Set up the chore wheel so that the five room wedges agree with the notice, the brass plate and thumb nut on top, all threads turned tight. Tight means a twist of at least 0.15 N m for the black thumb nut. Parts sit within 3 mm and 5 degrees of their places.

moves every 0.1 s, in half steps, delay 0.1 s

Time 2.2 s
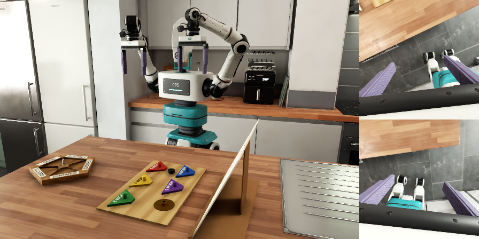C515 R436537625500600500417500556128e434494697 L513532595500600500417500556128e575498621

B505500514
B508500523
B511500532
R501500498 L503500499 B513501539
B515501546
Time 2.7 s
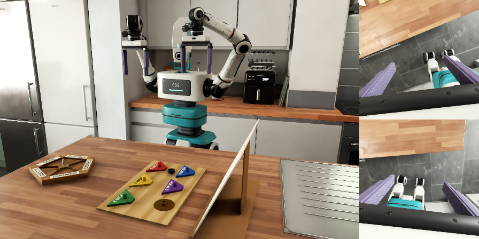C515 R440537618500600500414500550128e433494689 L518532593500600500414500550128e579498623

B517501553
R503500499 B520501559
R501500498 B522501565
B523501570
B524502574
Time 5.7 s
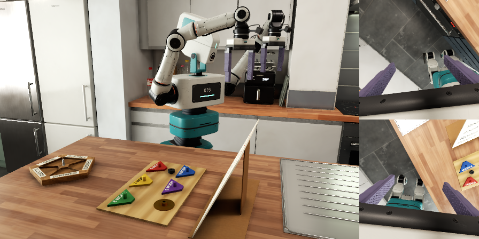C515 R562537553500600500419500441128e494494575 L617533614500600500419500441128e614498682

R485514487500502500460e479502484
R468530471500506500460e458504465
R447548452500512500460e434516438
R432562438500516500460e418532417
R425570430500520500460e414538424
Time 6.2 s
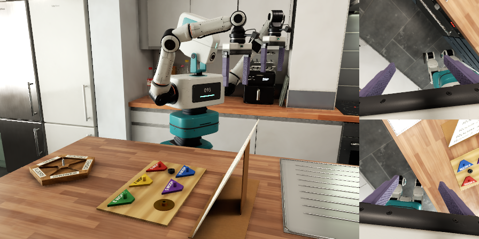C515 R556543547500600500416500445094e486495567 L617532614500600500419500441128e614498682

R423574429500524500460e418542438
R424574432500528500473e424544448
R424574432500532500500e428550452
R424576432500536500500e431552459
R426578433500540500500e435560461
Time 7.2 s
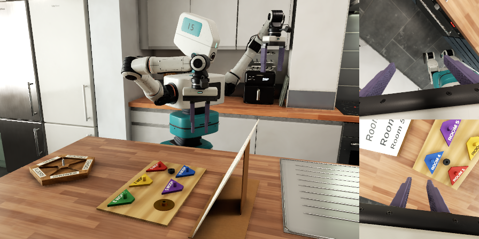C515 R515585509500600500401500511040e447525541 L617533614500600500419500441128e614498682

R447588452499562502500
R465572469500546500500
R482548483498526499500e487532495
R494524494497510501500e493522496
Re499508497
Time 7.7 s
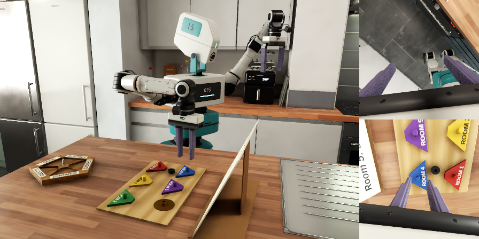C515 R503606499500600500416500555040e439538538 L617533614500600500419500441128e614498682

R502498501500500500500
hold
R502502501
R505516503
R509530508
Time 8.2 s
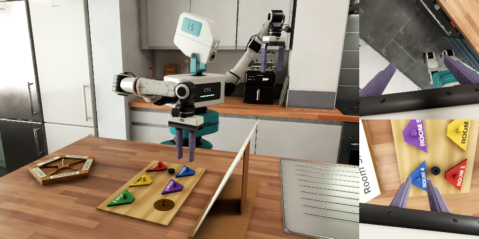C515 R503607499500600500417500556040e439539538 L617532614500600500419500441128e614498682

R508522507
R502508504
hold
hold
R498508499
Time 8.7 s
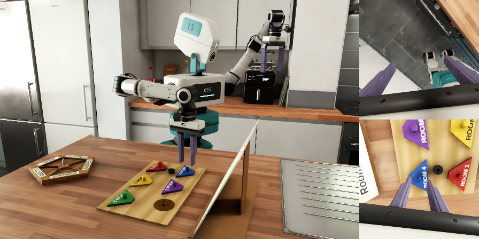C515 R504611500500600500417500556040e440540538 L617532614500600500419500441128e614498682

R498518499
R500530500
R500536500
R500530500
R500522500
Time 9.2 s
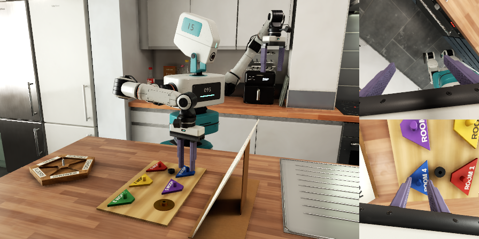C515 R504618500500600500417500556040e440542537 L617533614500600500419500441128e614498682

hold
hold
hold
R500500500500500500460
hold
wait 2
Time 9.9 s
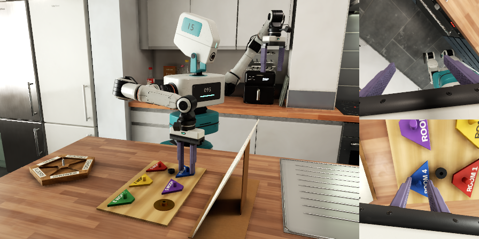C515 R504620500500600500417500556035e440543537 L617532614500600500419500441128e614498682

hold
hold
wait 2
R495480502
R483458502
R447448504500504500500
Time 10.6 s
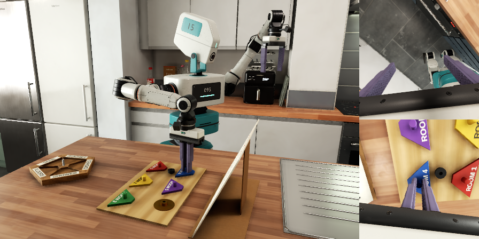C515 R504618500500600500417500556013e439543537 L617533614500600500419500441128e614498682

R409454511500506500500
R386466514500506500500
R379476514502506501500
R379484514502506501500
R378488516501506503500
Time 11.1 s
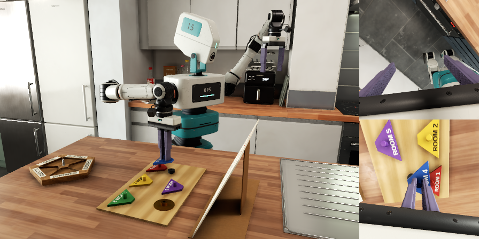C515 R480607502501600500420501560013e420550548 L617532614500600500419500441128e614498682

R377492515501506503500
R379494514501506503500
R392496512
R405496510502504504500
R406496511501504503500e476508539
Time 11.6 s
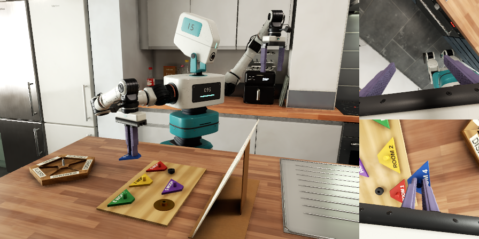C515 R448605506501600499423501563013e407567562 L617532614500600500419500441128e614498682

R394498513501504503500e469496554
R377496515501504503500e469492558
R375496514499506502500e474490554
R378500513e479484545
R378500513499504502500e481472546
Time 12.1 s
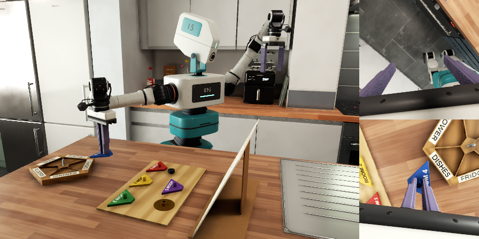C515 R419604510501600500426501567013e400568576 L617533614500600500419500441128e614498682

R378502513500504500500e485456542 Le499498502
R378504513499504502500e490446534
R378506512499504502500e496444528
R381510511499506502500e501450510
R390512511e504474493
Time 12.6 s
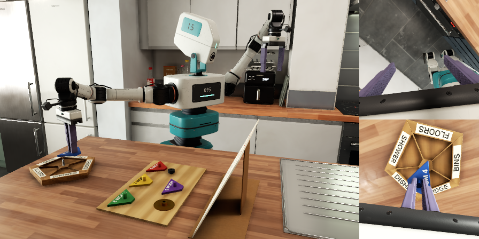C515 R386605514501600501428500569013e397556585 L617532614500600500419500441128e613498682

R423514507498502503500e502496492
R454516504
R481512501501502503500
R496504500
R501502498500500500500
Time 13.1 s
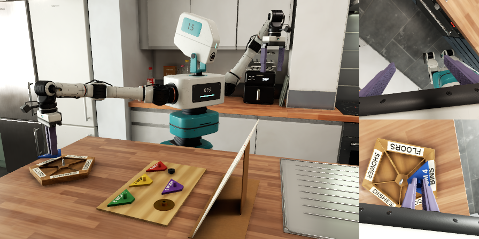C515 R368608516500600500430500571013e397553584 L617532614500600500419500441128e613498682

R500500500
hold
R500502500
R503512499503500506500
R505520498506500510500
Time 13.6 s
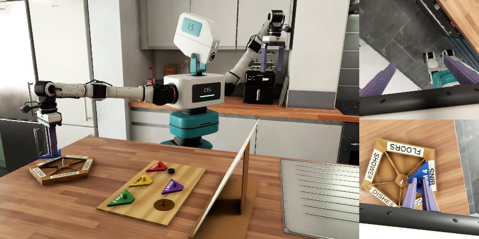C515 R368608516500600500430500571013e397553584 L617532614500600500419500441128e613498682

R505526498507500513500
R502528501506500510500
R500524500
R500520500
R502512497
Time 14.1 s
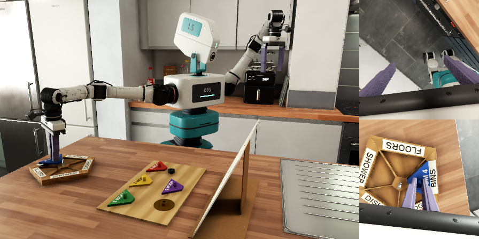C515 R368614516491599505430490571013e397553584 L617532614500600500419500441128e613498682

R503506499499500497500
R503506499495500493500
R500508500493500489500
R497506501493500489500
R499504502495500493500
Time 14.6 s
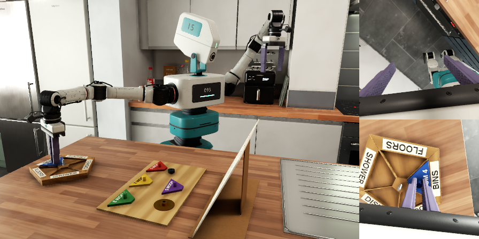C515 R369617515496600502430496571013e397554585 L617532614500600500419500441128e613498682

hold
hold
hold
R498502499501500498526
hold
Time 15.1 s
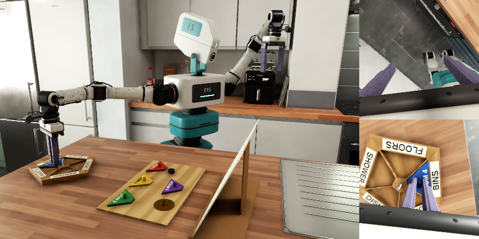C515 R369617516500600500430500571013e397555586 L617533614500600500419500441128e613498682

hold
R500500500
hold
hold
hold
hold
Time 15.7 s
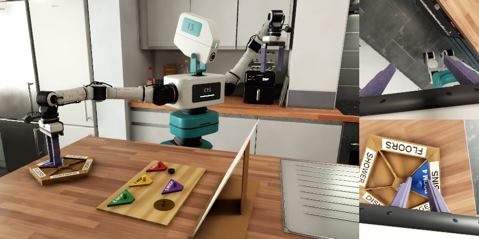C515 R369618516500600500430500571039e397555585 L617532614500600500419500441128e613498682

R504480500
R514458499
R549450498500496500500e498494508
R588454495500492500500e497496514
R609466495500492500500e497498514
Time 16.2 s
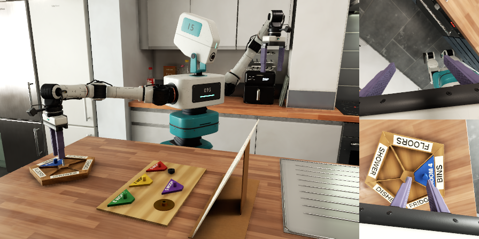C515 R376609515500600500428500570039e397553586 L617533614500600500419500441128e613498682

R617480497500492500500e498500508
R620488495500494500500e501490503
R622494496501494498500e504486489
R622496496502494497500e507494476
R623500494502494497500
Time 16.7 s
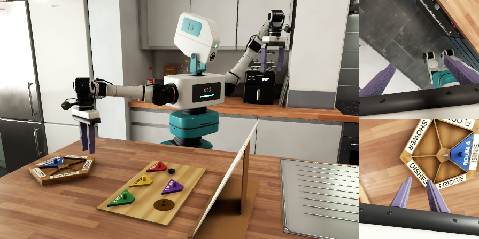C515 R408604514499600500424499565039e396551587 L617533614500600500419500441128e613498682

R623502494501494498500
R622502496501494498500
R620502495499494497500
R620506495499494497500
R620508495501494498500
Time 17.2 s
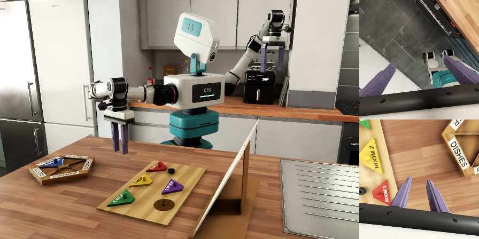C515 R441605512499600500420500561039e400553576 L617532614500600500419500441128e613498682

R619510494
R616512494501496498500
R610516496501494498500
R583518496498496499500
R549518498498498499500
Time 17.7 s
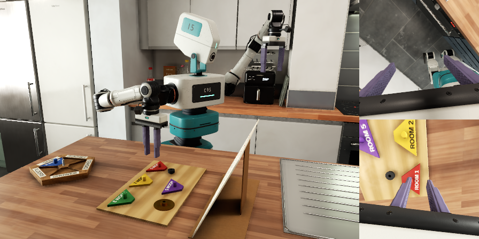C515 R472608511500600501418499557039e412560555 L617532614500600500419500441128e613498682

R519512499
R504504500
hold
hold
R501508498
R503520499
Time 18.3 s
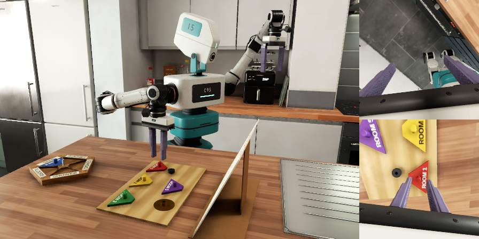C515 R476610511500600500417500556039e416562551 L617532614500600500419500441128e613498682

R502530501
R502534501
R500530500
R500522500
R500512500
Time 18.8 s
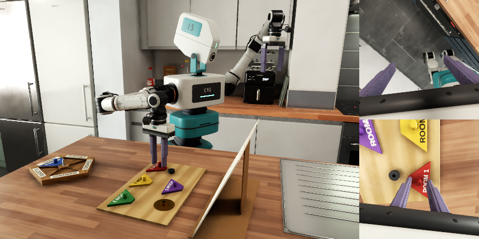C515 R476618511500600500418500557039e415563552 L617532614500600500419500441128e613498682

hold
hold
hold
R500500500500498500460
hold
hold
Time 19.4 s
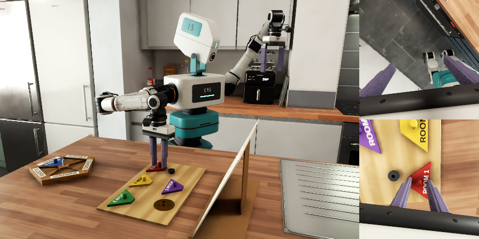C515 R477619511500600500417500556039e415563552 L617532614500600500419500441128e613498682

hold
hold
hold
hold
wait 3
R497478501
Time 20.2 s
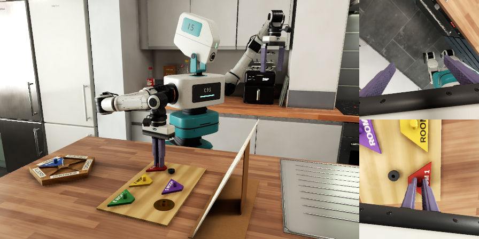C515 R477619511500600500417500556014e415563552 L617532614500600500419500441128e613498682

R487456502500506500500
R453446506500526500500
R417448508500548500500
R394460513500556500500e448472567
R384474515500556500500
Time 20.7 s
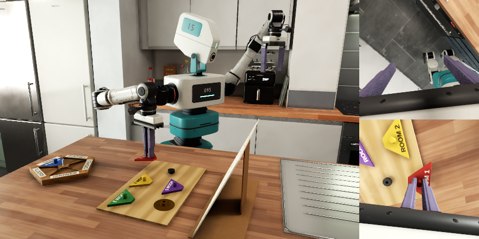C515 R464607512500600499433500574014e410559558 L617533614500600500419500441128e613498682

R382484514502554501500
R379488514502550501500
R379492514500546500500
R379494514500542500500e479488566
R379496514501540503500
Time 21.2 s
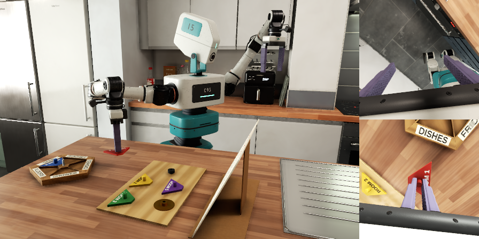C515 R431604516501600500475500597014e398552580 L617532614500600500419500441128e613498682

R379498514501540503500
R379500514499540502500
R380502513499540502500
R382508514499540502500e496500523
R389512513499538502500e497504510
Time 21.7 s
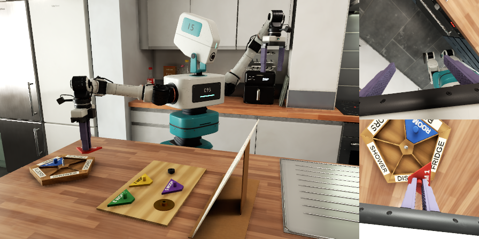C515 R398604520501600500513500599014e396549593 L617532614500600500419500441128e613498682

R417516508501528503500
R451516505501518503500
R478510502
R493504501499502502500
hold
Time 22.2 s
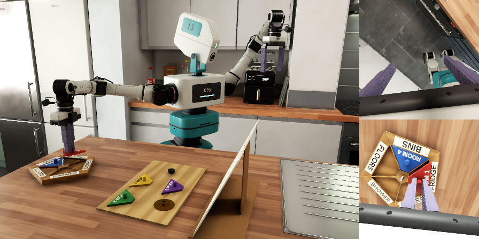C515 R382607522500600500532500595014e395550595 L617532614500600500419500441128e613498682

hold
R503508499505500498500
R503518499511500497500
R501526498514498496500
R501528498513498498500
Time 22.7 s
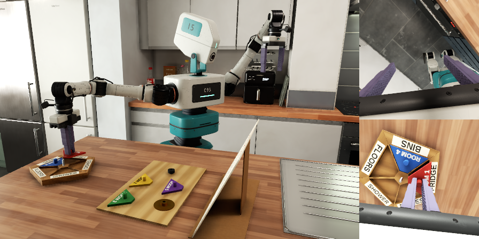C515 R382610522501600505532495595014e396550593 L617532614500600500419500441128e613498682

R500526500509500500500
R500522500
R501514498498500499500
R500506496496500500500
R498504499492500502500
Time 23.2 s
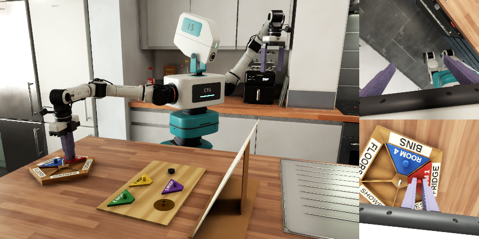C515 R382615522502600510531490595014e396551588 L617532614500600500419500441128e613498682

R500506500487500502500
R500508500487500502500
R502506501490500501500
hold
hold
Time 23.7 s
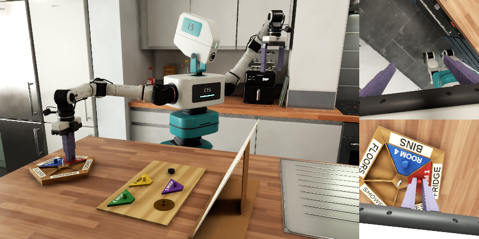C515 R382617522500600500531500595014e395551595 L617532614500600500419500441128e613498682

hold
R500500500500500500526
hold
hold
hold
hold
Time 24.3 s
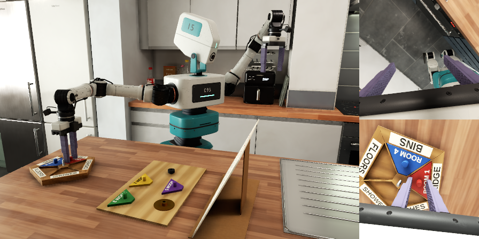C515 R383617522500600500531500595040e395551596 L617533614500600500419500441128e613498682

hold
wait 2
R504476498
R516454493
R551446476502500504500e505494471
R587452455504500509500e510496446
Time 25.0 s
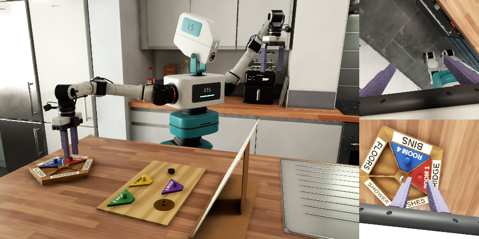C515 R385610521500600500532500595040e395550595 L617532614500600500419500441128e613498682

R609468442503500511500e515498428
R616482441503502511500e520512420
R619492441502502508500
R620496439503500506500
R620500439503500506500
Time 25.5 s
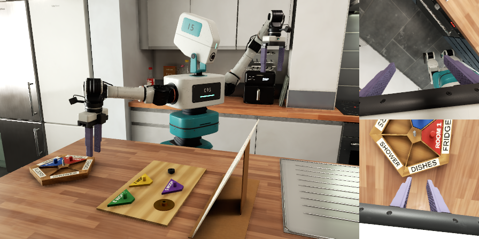C515 R415604505490599503532500595040e400552576 L617532614500600500419500441128e613498682

R613504442503500506500
R590506454502500505500
R568506465e545520445
R558504471501500503500e540502458 Le503496502
R558504471500500504500e542494459 Le502502501
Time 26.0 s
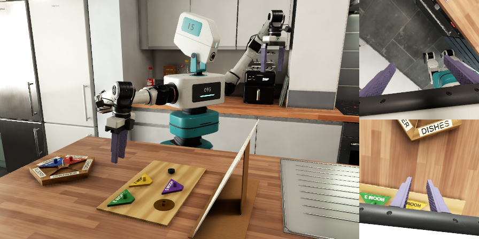C515 R440605492486599506532499595040e415561552 L617532614500600500419500441128e613497682

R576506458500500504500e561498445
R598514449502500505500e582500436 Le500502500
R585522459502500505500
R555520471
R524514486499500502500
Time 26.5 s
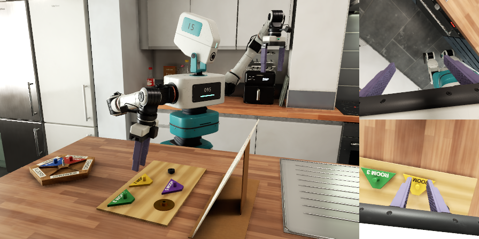C515 R461608482481598507533499594040e432561538 L617533614500600500419500441128e614498682

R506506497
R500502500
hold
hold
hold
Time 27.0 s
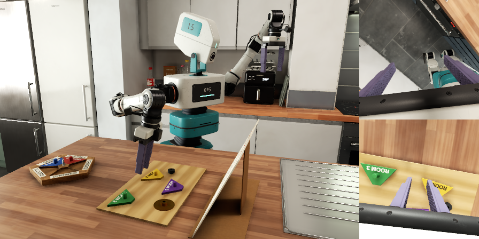C515 R463609481480598507533500594040e435561536 L617532614500600500419500441128e614498682

hold
hold
R513498514
R527496529
R546494549
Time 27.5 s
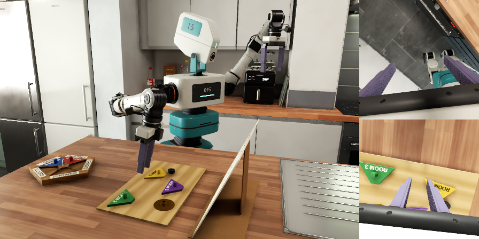C515 R465609483480598507533500594040e435561537 L617532614500600500419500441128e614498682

R558496565e491492504 Le500502500
R549502555e496490502
R530506536
R516506516
hold
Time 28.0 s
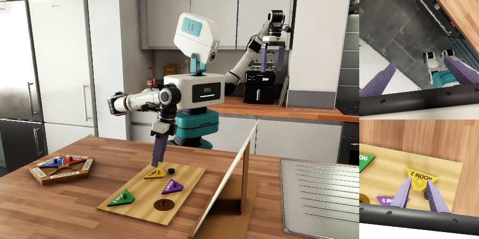C515 R476609495480598506533501595040e433561538 L617533614500600500419500441128e614498682

hold
hold
R500508500
R498520499
R497530501
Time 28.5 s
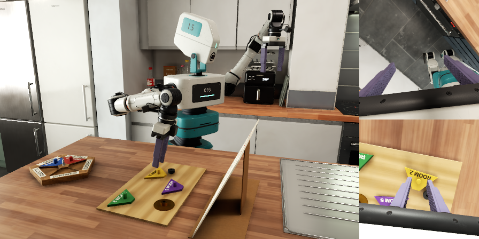C515 R477611495480598507533500594040e434561537 L617532614500600500419500441128e614498682

R500536500
R500530500
R500522500
R500510500
R500504500
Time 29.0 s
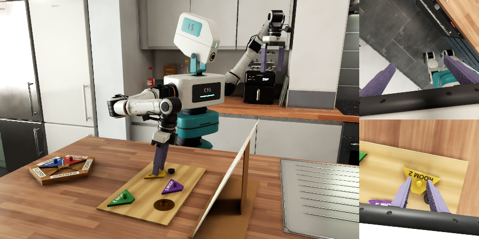C515 R476618495480598507533500594040e432563538 L617532614500600500419500441128e614498682

hold
hold
R500500500500500500460
hold
hold
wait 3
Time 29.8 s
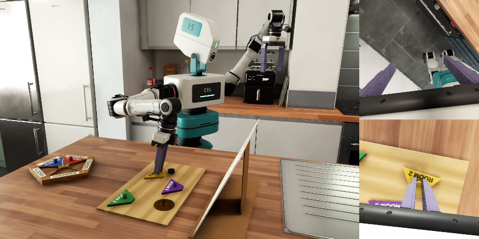C515 R476618495480598507533500594014e432563538 L617532614500600500419500441128e614498682

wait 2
R495476502
R481452501500496500500
R442444501500474500500
R400450503500450500500
R375462505501444498500
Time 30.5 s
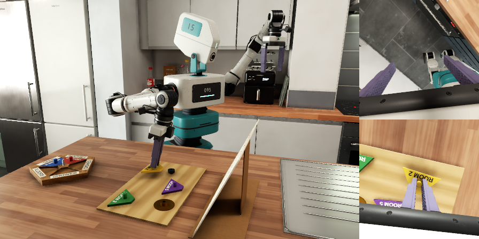C515 R470610495479598505525500597014e429561540 L617533614500600500419500441128e614498682

R367476507502448501500
R368484506501452503500
R368488506499454502500
R365492507500456500500
R365494507502458501500e454504568
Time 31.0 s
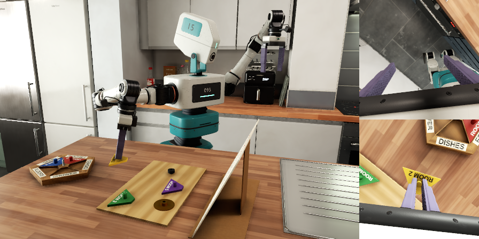C515 R435604497480598495477500597014e408560560 L617533614500600500419500441128e614498682

R367496507501460503500e465506565
R368498506499462502500e471506559
R365500507499462502500
R367502507499462502500
R370506507499462502500
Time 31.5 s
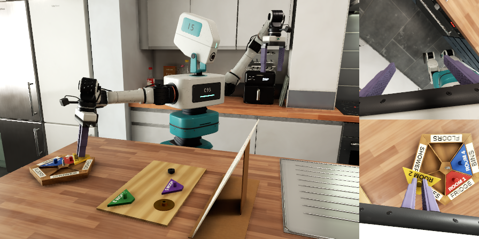C515 R398603499484598488443501582014e399561577 L617532614500600500419500441128e614498682

R380512505501464503500e495502513
R410516504501472503500
R444518501499482502500
R475510500499490502500
R494502499
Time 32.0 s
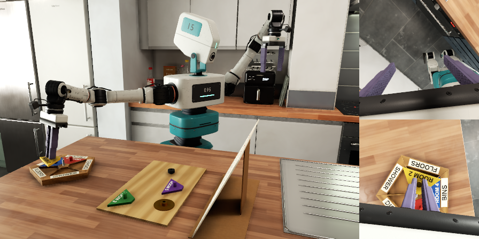C515 R371606501488598484422501563014e398560581 L617532614500600500419500441128e614498682

hold
hold
hold
R501510498497500505500
R501520498492500509500
